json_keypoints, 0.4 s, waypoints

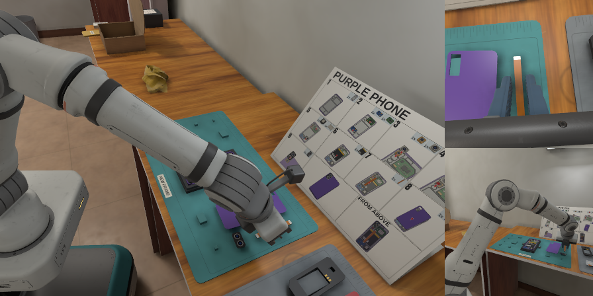R 696 -126 21, 51 21 -84, 37 -93 0, 17. Base. Camera 529 -441 513, 9 75 -66, 100 -7 6
{"arm": {"points": [635.0, -150.6, 121.2, 688.9, -108.6, 20.8, 702.8, -143.3, 20.7]}, "base": [0.0, 0.0, 0.000]}

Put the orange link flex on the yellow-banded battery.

{"arm": {"points": [634.8, -150.4, 121.7, 689.7, -111.1, 21.3, 701.5, -140.6, 21.2]}}
